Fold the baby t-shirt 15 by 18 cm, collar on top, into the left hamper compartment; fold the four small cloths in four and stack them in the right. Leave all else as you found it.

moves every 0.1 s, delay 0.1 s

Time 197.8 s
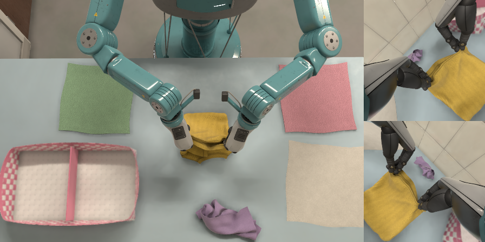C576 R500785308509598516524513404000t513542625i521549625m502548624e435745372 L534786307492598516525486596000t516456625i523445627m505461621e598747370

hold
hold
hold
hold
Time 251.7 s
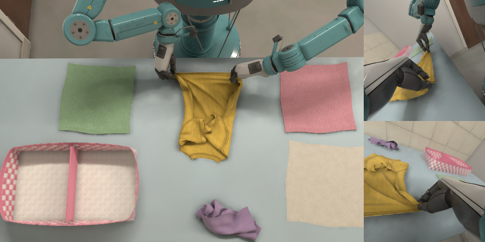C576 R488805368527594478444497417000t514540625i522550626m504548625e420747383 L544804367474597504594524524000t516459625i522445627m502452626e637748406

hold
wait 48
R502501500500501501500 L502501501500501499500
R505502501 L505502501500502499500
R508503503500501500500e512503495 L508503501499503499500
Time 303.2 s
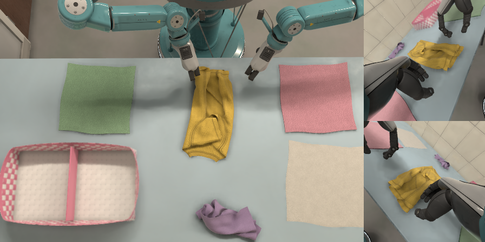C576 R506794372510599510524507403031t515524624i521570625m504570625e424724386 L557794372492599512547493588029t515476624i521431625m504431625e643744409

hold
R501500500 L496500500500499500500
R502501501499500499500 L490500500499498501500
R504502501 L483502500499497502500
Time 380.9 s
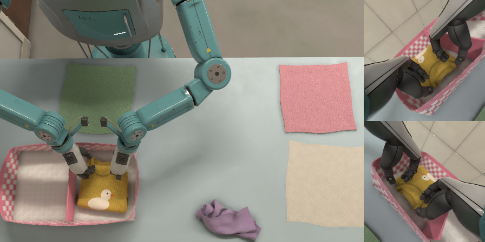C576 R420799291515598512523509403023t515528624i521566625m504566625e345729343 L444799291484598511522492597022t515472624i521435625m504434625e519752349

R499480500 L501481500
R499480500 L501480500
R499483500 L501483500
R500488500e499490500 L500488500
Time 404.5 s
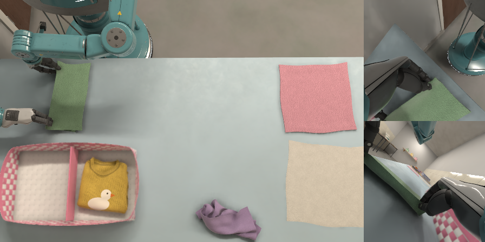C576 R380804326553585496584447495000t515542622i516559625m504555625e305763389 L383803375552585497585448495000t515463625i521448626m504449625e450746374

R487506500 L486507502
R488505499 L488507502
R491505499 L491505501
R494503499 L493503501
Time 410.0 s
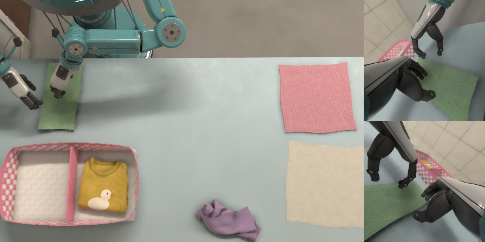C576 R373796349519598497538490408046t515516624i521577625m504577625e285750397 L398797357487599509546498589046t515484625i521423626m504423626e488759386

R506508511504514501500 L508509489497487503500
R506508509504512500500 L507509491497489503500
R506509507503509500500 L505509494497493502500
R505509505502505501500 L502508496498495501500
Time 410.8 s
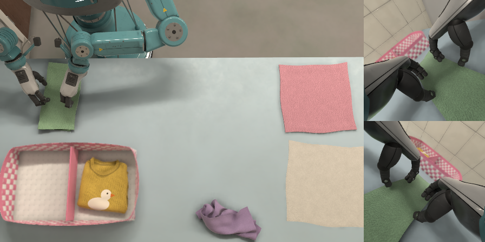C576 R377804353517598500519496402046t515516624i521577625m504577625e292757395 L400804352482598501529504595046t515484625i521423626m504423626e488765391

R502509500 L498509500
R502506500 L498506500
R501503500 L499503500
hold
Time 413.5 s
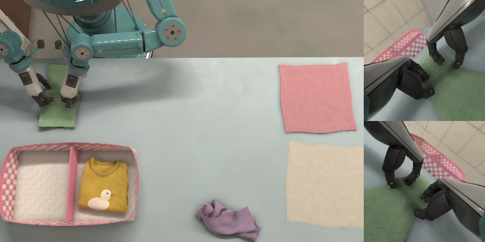C576 R378808353517598499519496402029t516524625i521568625m504568625e293760395 L399807352481598501530504595028t516476625i521435626m504432625e487766391

Rt499505500i500495500m500496500 L500503500t499494500i500507500m500505500
Rt499506500i500495500m500495500 Lt500494499i500507499m500505500
Rt500506500i500495500m500495500 Lt500494499i500507499m500505500
Rt500506500i500494500m500495500 Lt500494500i500507500m500505500
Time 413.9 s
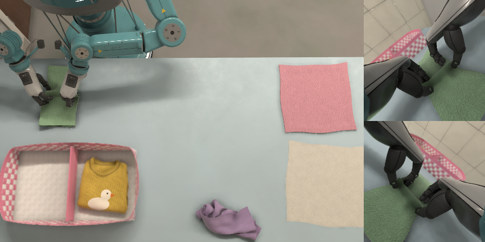C576 R378808353518598499519496402020t515529625i521563626m504564625e293760395 L399807352481598501530504595018t516472625i521441626m504436625e487766391

Rt500506500i500494500m500495500 Li500505500m500505500
Rt499506500i500494500m500494500 Lt499495500i500507500m500505500
Rt499507499i500493499 Lt499493499i500508498m500506499
Rt499508499i500492499m500500499 Lt499492499m500506499
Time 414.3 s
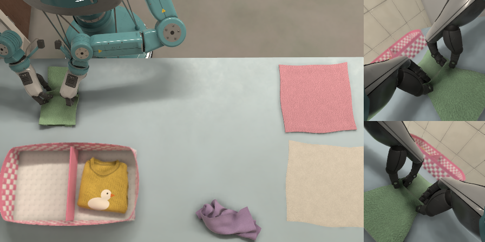C576 R378807353518598499519496402011t516533626i521557626m504560626e293760395 L399807352481598501530505595009t516469625i522447626m504441626e487766391

Rt499503499i500492499 Lt500491498m500503499
Rt499505498i500496498m500498499 Lt501480493i498513495m500506497
Rt500516494i499489495m500493498 Lt503469487i497520491m501510495
Rt502528489i498483492m500489497 L501503500t503467485i497523489m501511495
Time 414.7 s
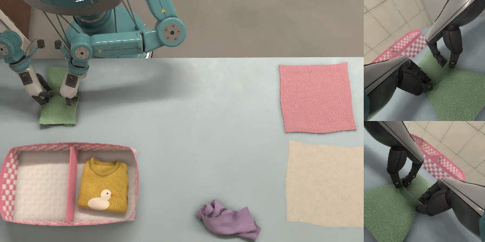C576 R378807353518598499519496402009t516534625i521555626m505560625e293760395 L399807352481598501530505595004t516465625i522449626m504444624e487766391

Rt503534484i498478489m500488495
Rm500490496
R498504500t503532485 Lt503468485i497523489
L501504500
Lt503467485m500508497
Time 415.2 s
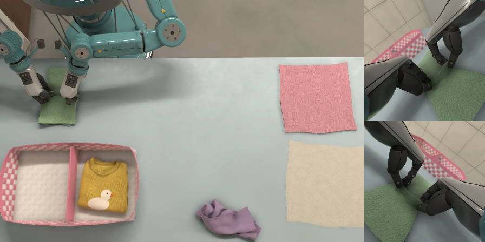C576 R379808353518598499519496402003t516537624i520554626m504556624e293760395 L399807352481598501530505595002t516465625i521450626m505447624e487766391

hold
Lm500508496
R499504500 L501503500t503466485m500508496
hold
hold
L501504500i496523488
hold
hold
Lm500509496
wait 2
Lt503466484
hold
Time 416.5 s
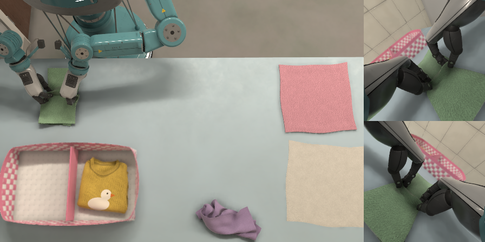C576 R379808353518598499519496402003t516537624i520554626m504556624e293760395 L399807352481598501530505595001t516465625i522449626m504447625e487766391

hold
L501503500
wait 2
R498502500 L501501500
R498499500 L501499500
R498495500500501500500 L501495500500500499500
R498491500 L501491500
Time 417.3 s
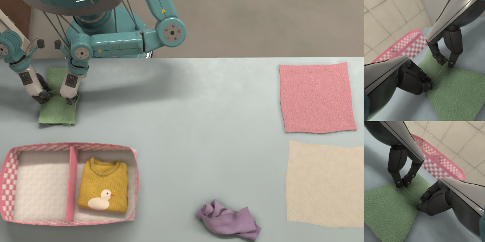C576 R378807353518598500519496402003t516537624i520555626m504556625e293760395 L399806352482598501530504595001t516464625i522449626m503448624e487765391

R498486500 L501487500500500499500
R498484499 L501485500
R497484499 L501484499
R497483499 L501483499
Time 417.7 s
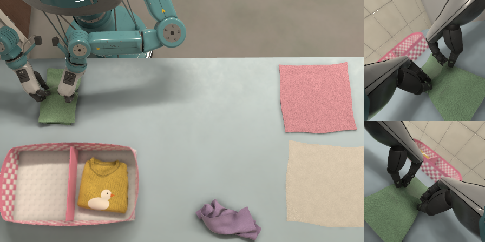C576 R378800353518598499519496402003t516537624i521555626m504556625e293758394 L399800352482598501530504595001t516464625i522449626m503448624e487763389

R498481499 L501482499
R498480499 L501480500
R498477498 L501477499500499499500
R498474498e499484492 L501474499e498485490
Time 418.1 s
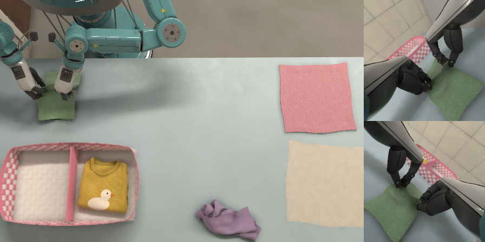C576 R378792353518598499519496402003t516537624i521555626m504556625e293754392 L399792352482598501529504596001t516464625i522449626m503448624e486760386

R498472498500499500500 L501472499500499500500
R498472498 L501471499500498500500
R498472498500499501500 L501472499
R499473497500498501500 L501473499
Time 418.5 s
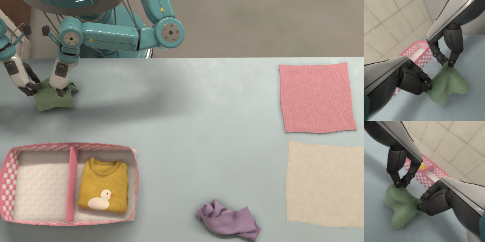C576 R378781352518598499520496402003t516537624i521555626m504556625e292749390 L399781352482598501527504596001t516464625i522449626m503448624e485756383

R499476497 L501476499500499499500
R498480498501499500500 L501479499
R498485498 L501485499500499500500
R498490498 L501490499
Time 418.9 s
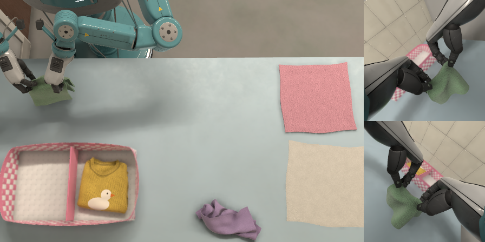C576 R378772352518598501522496403003t516537624i521555626m504556625e293743387 L399771351482598501526504596001t516464625i522449626m503448624e483750380

R499495499
L501498500
hold
hold
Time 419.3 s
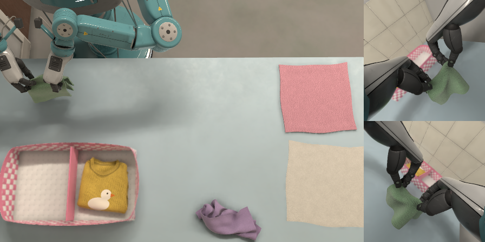C576 R378770351518598501522497403003t516537624i521555626m504556625e293743386 L399770351482598500526504596001t516464625i522449626m503448624e483750380

hold
hold
hold
hold
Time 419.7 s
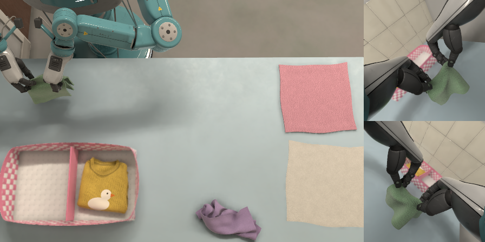C576 R378770351518598501522497403003t516537624i521555626m504556625e293743386 L399770351482598500526504596001t516464625i522449626m503448624e483750380

hold
hold
hold
hold
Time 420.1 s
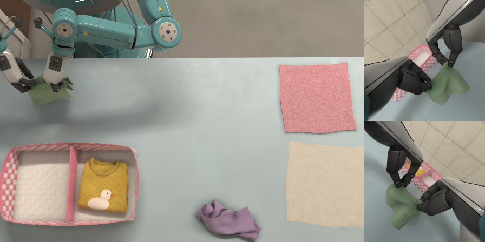C576 R378770351518598501522497403003t516537624i521555626m504556625e293743386 L399770351482598500526504596001t516464625i522449626m503448624e483750380

hold
hold
hold
hold
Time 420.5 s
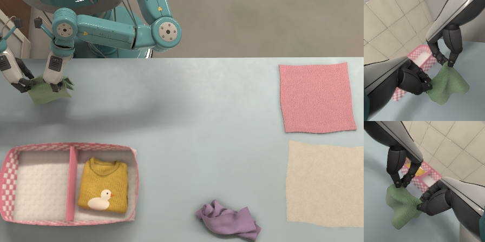C576 R378770351518598501522497403003t516537624i521555626m504556625e293743386 L399770351482598500526504596001t516464625i522449626m503448624e483750380

hold
hold
hold
hold
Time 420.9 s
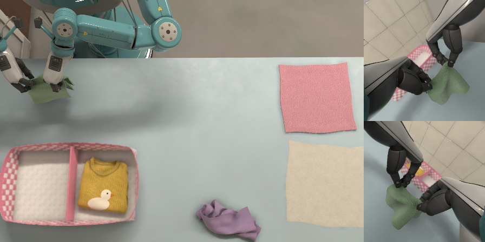C576 R378770351518598501522497403003t516537624i521555626m504556625e293743386 L399770351482598500526504596001t516464625i522449626m503448624e483750380

hold
hold
hold
hold
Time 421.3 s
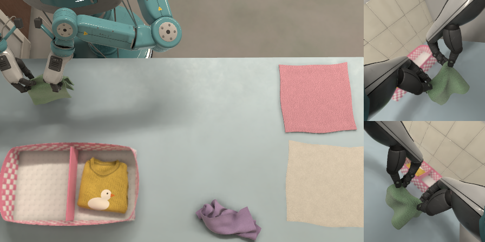C576 R378770351518598501522497403003t516537624i521555626m504556625e293743386 L399770351482598500526504596001t516464625i522449626m503448624e483750380

hold
hold
hold
hold
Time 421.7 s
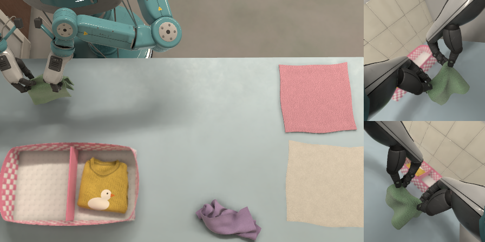C576 R378770351518598501522497403003t516537624i521555626m504556625e293743386 L399770351482598500526504596001t516464625i522449626m503448624e483750380

hold
hold
hold
hold
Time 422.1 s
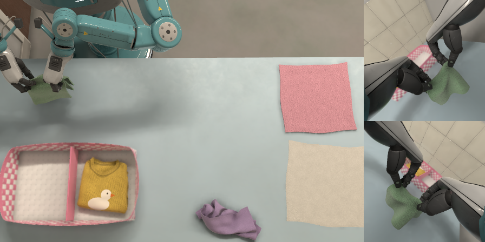C576 R378770351518598501522497403003t516537624i521555626m504556625e293743386 L399770351482598500526504596001t516464625i522449626m503448624e483750380

hold
hold
B505499500
B517494499
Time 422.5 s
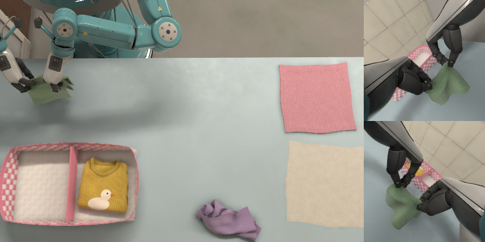C576 R378770351518598500522496403003t516537624i521555626m504556625e293743386 L399770351482598500526504596001t516464625i522449626m503448624e483750379

B531488499
R497502496500500500500 B542484499
B547482498
B547482498
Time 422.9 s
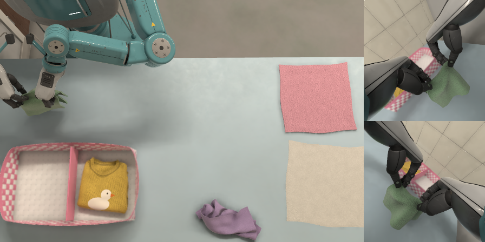C576 R371770334518598500522496403003t516537624i521555626m504556625e286743369 L392770333482598501526504596001t516464625i522449626m503448624e476750361

B541485498
B529489499
B513495500
hold
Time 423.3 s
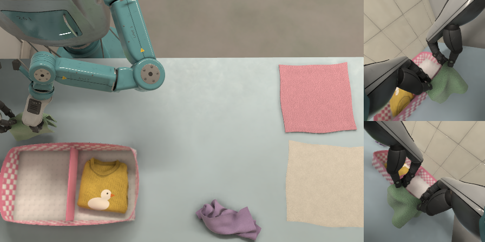C576 R365771320518598501522497402003t516537624i521555626m504556625e281743357 L386771319482598501527504596001t516464625i522449626m503448624e471750348

hold
hold
hold
hold
